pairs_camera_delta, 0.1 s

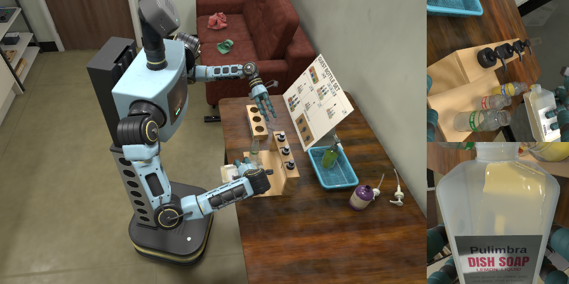R 110 119 1216, -16 -4 99, 18 98 7, 58, tips 18 -37 130, 19 37 131, -19 37 131, -19 -37 131. L 241 -124 1345, 32 92 -24, -33 -13 -93, 112, tips 19 66 131, 19 -66 131, -19 -66 131, -19 66 131. Base. Camera 1132, 0 -66 -75

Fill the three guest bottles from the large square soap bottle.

R: position x=+0 y=+0 z=-1 grip=-15 thumb thumb_x=+0 thumb_y=+34 thumb_z=-10 index index_x=+0 index_y=-49 index_z=-21 middle middle_x=+0 middle_y=-49 middle_z=-21 ring ring_x=+0 ring_y=+48 ring_z=-20 | L: position x=+0 y=+0 z=+0 | base forward=+0 left=+0 turn_left=+0.0
